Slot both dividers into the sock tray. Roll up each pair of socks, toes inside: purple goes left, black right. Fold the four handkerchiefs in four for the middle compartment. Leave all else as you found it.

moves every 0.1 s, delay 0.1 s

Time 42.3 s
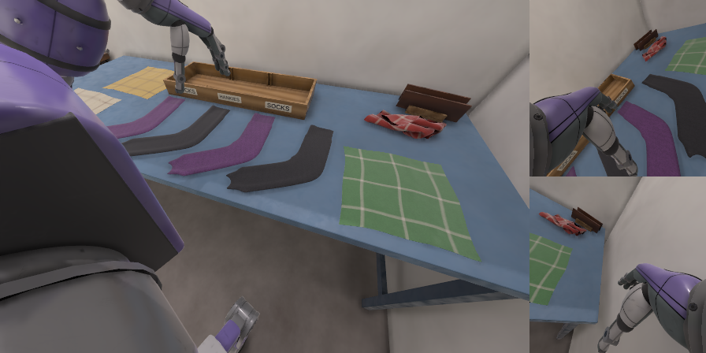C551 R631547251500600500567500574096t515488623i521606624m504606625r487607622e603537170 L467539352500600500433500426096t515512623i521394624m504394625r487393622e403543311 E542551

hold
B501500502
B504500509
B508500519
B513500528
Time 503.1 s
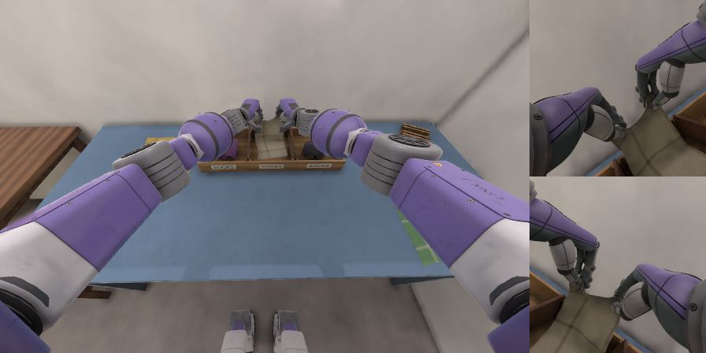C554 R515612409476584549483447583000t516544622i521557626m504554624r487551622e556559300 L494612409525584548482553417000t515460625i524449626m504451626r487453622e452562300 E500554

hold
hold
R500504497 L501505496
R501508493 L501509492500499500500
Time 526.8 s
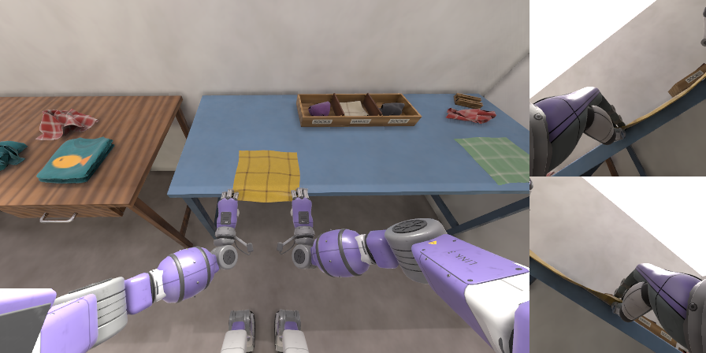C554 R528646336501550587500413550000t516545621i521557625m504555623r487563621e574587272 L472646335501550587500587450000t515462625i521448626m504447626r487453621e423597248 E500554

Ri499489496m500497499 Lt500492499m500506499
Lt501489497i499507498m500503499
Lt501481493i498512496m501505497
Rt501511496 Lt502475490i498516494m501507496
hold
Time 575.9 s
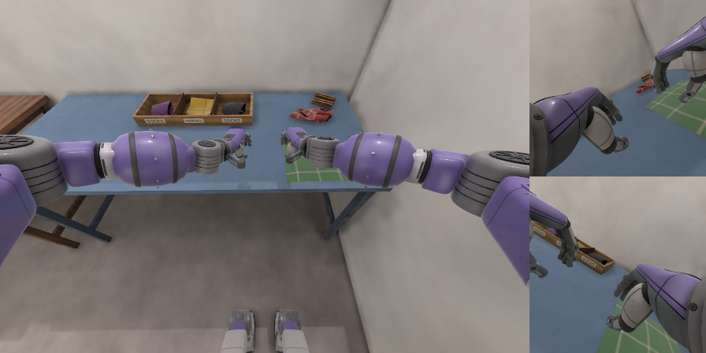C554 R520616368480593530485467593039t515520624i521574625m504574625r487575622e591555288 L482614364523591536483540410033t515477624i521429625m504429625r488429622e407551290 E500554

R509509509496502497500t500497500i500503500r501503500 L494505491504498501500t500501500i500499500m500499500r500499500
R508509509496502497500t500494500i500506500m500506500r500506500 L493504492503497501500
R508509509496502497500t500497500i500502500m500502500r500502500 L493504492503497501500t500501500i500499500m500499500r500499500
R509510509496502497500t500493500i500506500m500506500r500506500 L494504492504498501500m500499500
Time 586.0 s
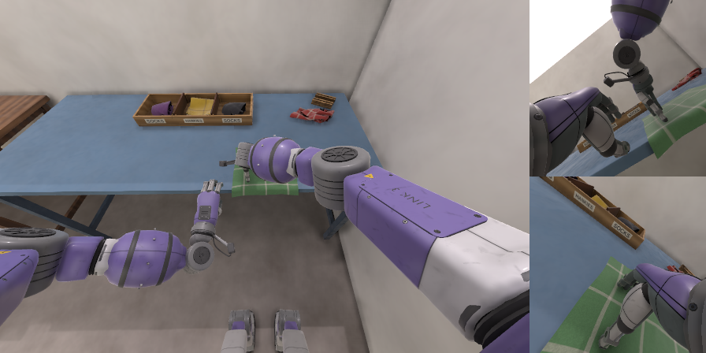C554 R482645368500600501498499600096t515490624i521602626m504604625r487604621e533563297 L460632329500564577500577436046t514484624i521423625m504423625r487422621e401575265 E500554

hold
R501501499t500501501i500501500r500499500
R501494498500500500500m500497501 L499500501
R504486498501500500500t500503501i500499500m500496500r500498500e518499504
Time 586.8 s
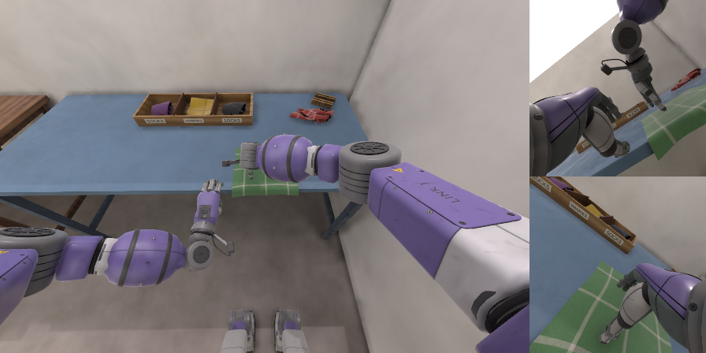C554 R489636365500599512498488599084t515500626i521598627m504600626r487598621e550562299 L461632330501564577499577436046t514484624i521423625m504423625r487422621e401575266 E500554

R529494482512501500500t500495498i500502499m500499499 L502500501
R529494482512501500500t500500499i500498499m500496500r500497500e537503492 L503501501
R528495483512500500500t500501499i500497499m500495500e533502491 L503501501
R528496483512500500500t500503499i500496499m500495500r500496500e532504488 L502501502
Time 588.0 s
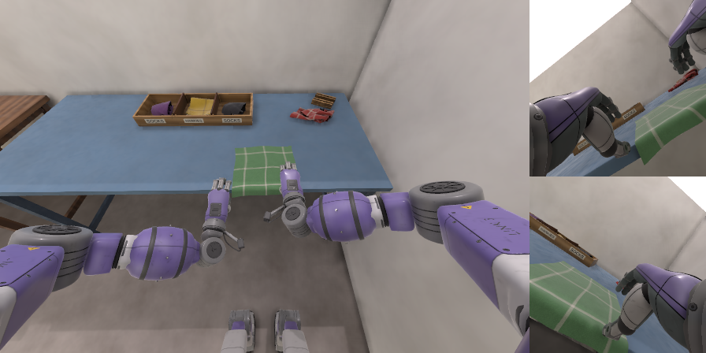C554 R519636345500579562500438579065t515507624i521585625m504588625r488586621e581572284 L467636334501563578499578437048t515485624i521422625m504422625r487421621e407579268 E500554

R516511485513501500500t500504500m500495500r500496500 L509508506
R515511485512501500500t500504500i500496500m500495500r500496500 L509508506501500500500t500501500i500499500r500499500
R513513487513500500500t500504500m500495500 L508510505504500500500
R510516491514500500500t500504500i500497500m500499500r500499500 L505514503507500500500t500502500i500498500m500498500r500498500e520511502
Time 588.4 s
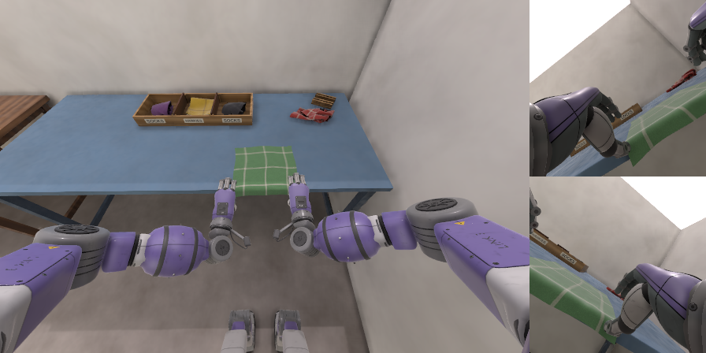C554 R526640339501565576500424565053t515512624i521580625m504581625r488580621e581577279 L471640337501561579499579439048t515485624i522422625m504422625r487421621e413583269 E500554

R506521495514501500500t500501500i500501500m500499500r500501500 L502520501510500500500
R502523500515501500500t500499500m500501500 L501523502514500500500
R500521506515500500500 L500522506515500500500
R500517511513500500500t500501500i500499500m499500500r500498500 L500517511513500500500t500499500i499501500r500502500
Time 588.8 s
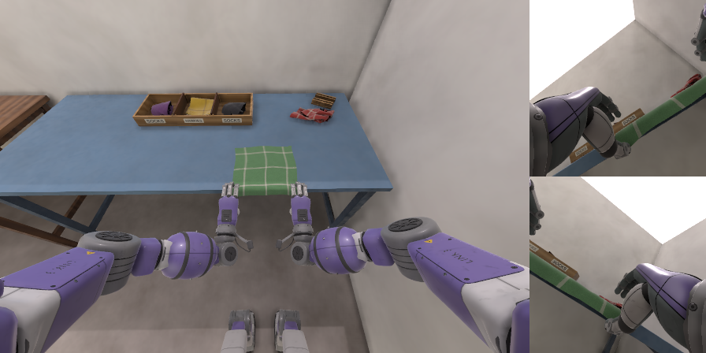C554 R528649339500544590500410544052t515513624i521580625m504581625r488581621e568590271 L472649339501544590499590456052t515486624i522420625m504420625r487419621e429592267 E500554

R501510512508500500500t500507500i500496500m500498500r500498500 L500509512509499500500t500494500i499503500m500502500
R501505509504500500500t500503500i500498500m500497500r500498500 L499505509504499500500t500497500i500503500m500503500r500502500
R501503505502501500500t500503500i500499500m500499500r500497500 L499503505t500497500i500502500m500501500r500503500
R500502502t500508499i500495500m500497500r500495500 L499502502500500500500t500492499i500505499m500503499r500505500
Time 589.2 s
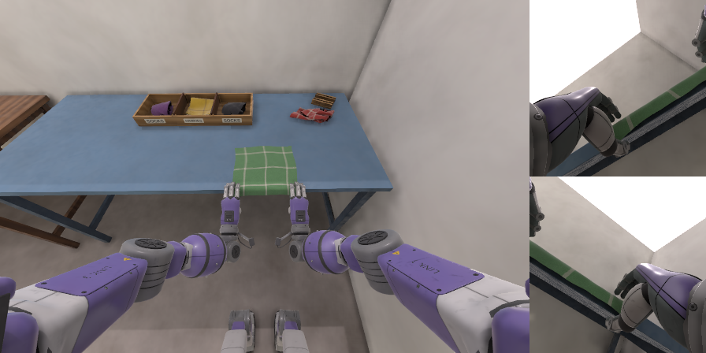C554 R528652343500536593500407536045t515518624i521578625m504578625r488578621e557594268 L472651343501536593500593464045t515483624i521423625m504422625r487422621e440595266 E500554

R500502501t500503500i500496500m500495500 L499502500t500497500i500504500m500505500
Rt500504500m500498500 Lt500495500i500504500m500503500
R501501500t501511498i500494499m500496499r500496500 Lt500502501i500500501
Rt500499500i500500501m500499500r500499500 Lt500497500i500502500m500501500r500504500
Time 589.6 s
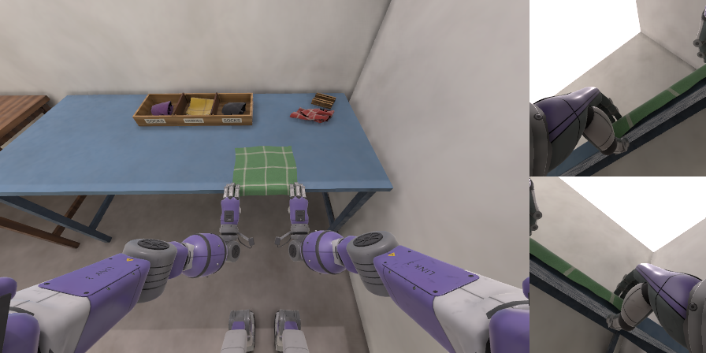C554 R528652343501536593501407536037t515523624i521573625m504575625r488574621e556594268 L472652343501536593500593464036t515478624i521427625m504426625r487426622e441595266 E500554

Rt500499500i500500501r500497500 L500501500t500491499i500506499m500503500r500506500
Rt499494501m500499500r500501500 Lt500499500i500502500m501500500r500503500
R500501500 Lt500504500i500499500m500501500r500498500
Ri500499499m500499500r500501500 Li500498500
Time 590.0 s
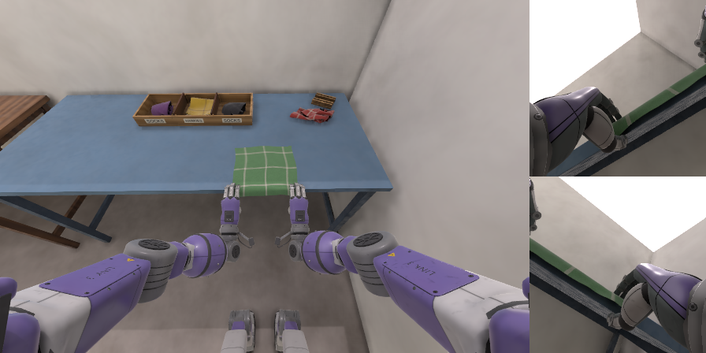C554 R528652343501536593501407536035t515523624i521573626m504573625r488572621e556594268 L472652343501536593500593464032t515474624i521429625m504427625r487430622e441595266 E500554

Rt500499500 Lm500501500
hold
Rm500498500
Ri500498500 Li500501500
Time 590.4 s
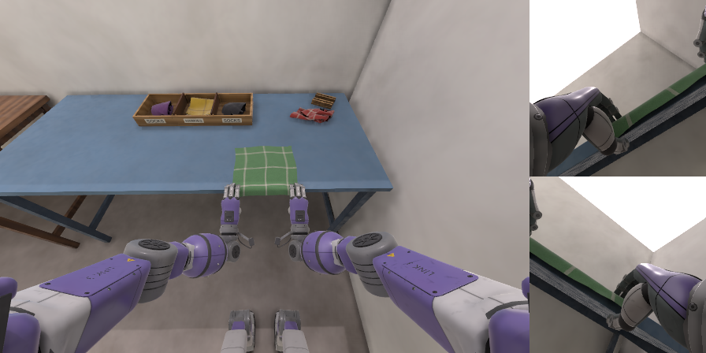C554 R528652343501536593501407536037t515522624i521573625m504574625r488573621e556594268 L472652343501536593500593464037t515479624i521427625m504428625r487427622e441596266 E500554

hold
R500500500t500501500i500497500m500497500r500499500 L500500501t500498500i500502500m500502500r500501500
R499498502498500499500t500505500i500498500m500498500r500495500 L500499502499500501500t500495500i500502500m500501500r500505500
R499496504497499499500t500502500i500498500m500497500r500498500 L501497503497499501500t500499500m500502500r500502500
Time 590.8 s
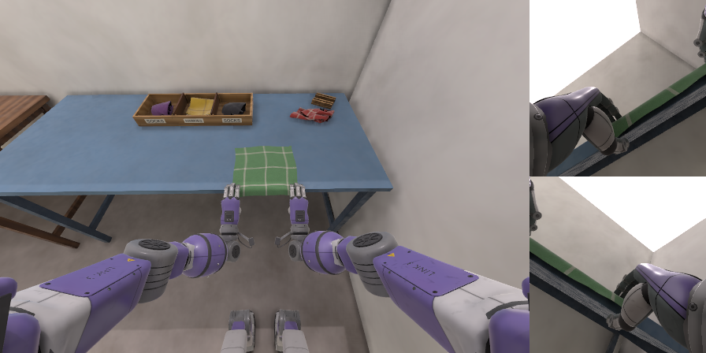C554 R528652343501536593500407536036t515522624i521572625m504573626r488572621e556594268 L472652343501536593500593464035t515478624i521428625m504428625r487428622e441596266 E500554

R500496503495500500500t500502500i500498500r500495500 L500496502495499500500t500499500m500501500r500504500
R500496500494500500500t500508498i500494499m500497499r500496500 L500496500494500500500t500492498i500506499m500503499r500504500
R500495499495500500500t500502500i500496500m500496500r500498500 L500495499494500500500t501484496i500509498m500505499
R500494499496500500500t500504499m500498499r500497500 L500495499495500500500i500508498
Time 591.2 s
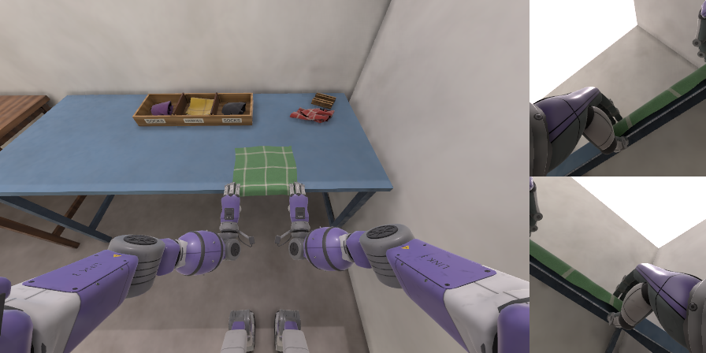C554 R527650343501544590500410544025t515528624i521567625m504569625r488566621e564591271 L472650343500544590499590456023t515471623i521434625m504432624r487434622e433593268 E500554

R500495499496500500500t501505499i500498499m500498499e511492507 L500495499497500500500t501492499i500504499r500502500
R500496498t501507499i500497499m500498500r500497500 L500495498498501500500t500490498i500504499m500502500r500503500
R501496497499500500500t500507499i500497499m500498500 L500495497t501488497i500505499m500502500
R500498497t500506499i500497500m500498500 L499497498t501490497i500505499m500503499r500503500
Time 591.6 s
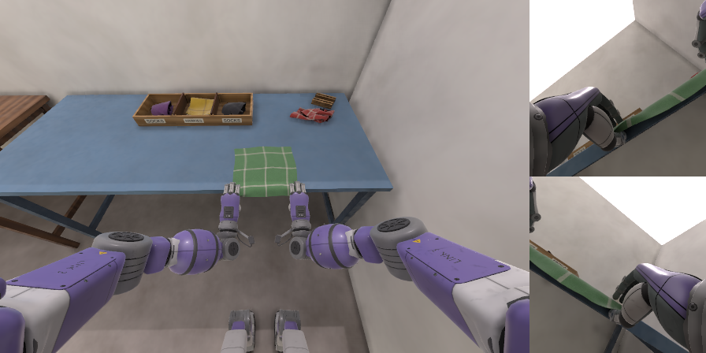C554 R527649343501547588500412547018t516533623i521565624m504566625r488564621e567588273 L472649342501547588499588453013t516465622i521439623m504435624r487436622e429591268 E500554

R500498498t500506498i500496499m500497499r500498500 L500498498t501493498i500505499m500504499
R500498498t499496502i500501501m500498501r500498500 L500498498t500494498i500504499m500504499r500503500
Rt499496502i500499501m500497501 Lt500495499i500504500m500504500
Rm500497501 Lt500495498r500502500
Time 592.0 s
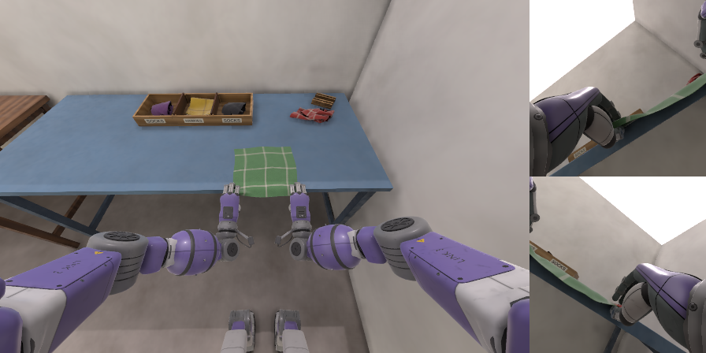C554 R527648342501548588500412548014t515534624i521563625m504563625r488562621e569588273 L472648342501547588499588453000t517457620i521443623m504440623r487440622e427591268 E500554

R500500500i500501500m500499500r500497500 L500500500t500494498i499505499m500502500r500502500
Rt501509498i500496499m500497499r500496500 Lt500493498i499506498m500503500r500503500
Rt500500501i500499501m500499500r500501500
Rt501504499i500497499m500498499r500498500 Li500507498m500502500r500503500
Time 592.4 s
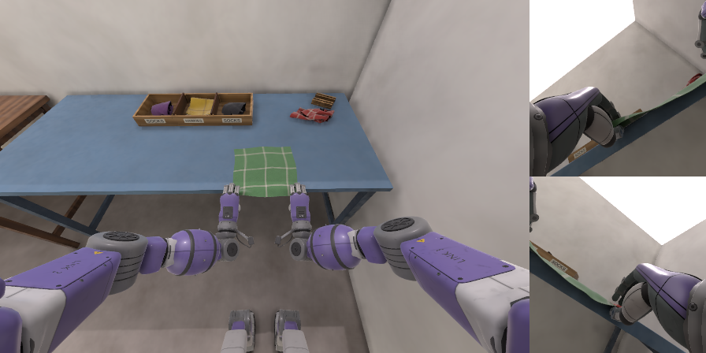C554 R527648342501548588500412548008t515537623i521561625m504561625r488559622e569588273 L472648342501547588499588453000t516456620i520443624m504443623r487443622e427591268 E500554

Rt500496501i500500501m500501500r500502500 Lt500497499i500506499
Lt500500501i500504499m500500501
Rm500501501 Lt500502502i500503500m500499501r500501500
Lt500503502i500502500r500502500
Lt500503501i500501500
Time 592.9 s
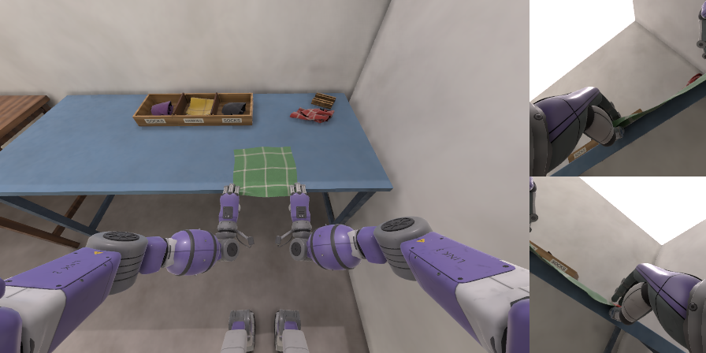C554 R527648342501548588500412548012t515534624i521560626m504561625r488561622e569588273 L472648342501547588499588453000t516458622i521444625m504443624r487445622e427591268 E500554

Lr500502500
Lt500502501
Rt500499500 Lt500502501i500499501
Lt500502501
